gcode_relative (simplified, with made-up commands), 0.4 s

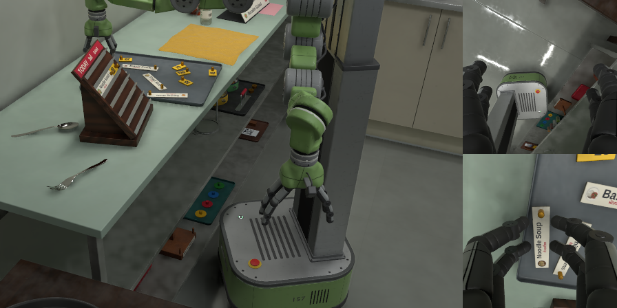R 625 -379 55, 0 0 -100, -99 13 0, 26, tips 19 -20 147, 18 21 147, -18 20 147, -18 -20 147. L 186 583 90, 0 0 -100, 100 -8 0, 126, tips 18 74 147, 18 -74 147, -18 -74 147, -18 74 147. Base. Camera 549 1551 927, -17 -81 -56, -98 18 4

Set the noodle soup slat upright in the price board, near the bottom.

T1 G91 G1 X-0.7 Y-0.1 Z-23.6 A0.2 B0.1 C0.0 S9.6
T1 M100 (thumb) 0.0 5.7 0.0
T1 M100 (index) 0.0 -6.4 -0.3
T1 M100 (middle) 0.0 -6.1 0.1
T1 M100 (ring) 0.0 5.1 0.1
